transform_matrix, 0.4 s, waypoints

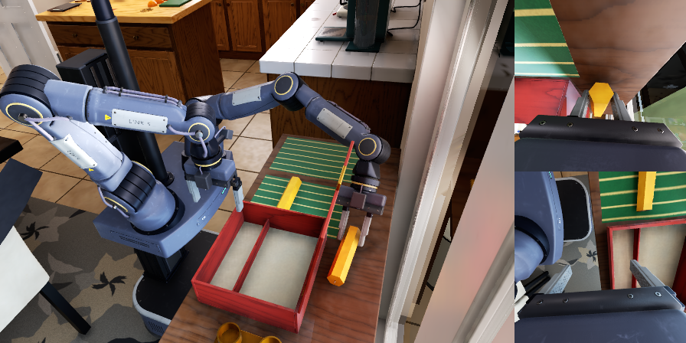R 314 -175 131, 0 0 -100, 100 2 0, 110. L 633 -106 34, -5 -66 -75, 100 -8 0, 39. Base. Camera 706 -702 719, -36 70 -62, 92 39 -9
right matrix: -0.017 1.000 0.001 0.314 1.000 0.017 0.002 -0.175 0.002 0.001 -1.000 0.131; gripper: 0.110
left matrix: 0.055 0.997 -0.051 0.633 0.745 -0.075 -0.663 -0.106 -0.665 -0.002 -0.747 0.034; gripper: 0.039
base: 0.000 0.000 0.000

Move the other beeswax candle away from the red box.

right matrix: -0.017 1.000 0.001 0.314 1.000 0.017 0.001 -0.174 0.001 0.001 -1.000 0.131
left matrix: 0.051 0.997 -0.049 0.625 0.741 -0.071 -0.668 0.034 -0.670 -0.002 -0.742 0.045; gripper: 0.033
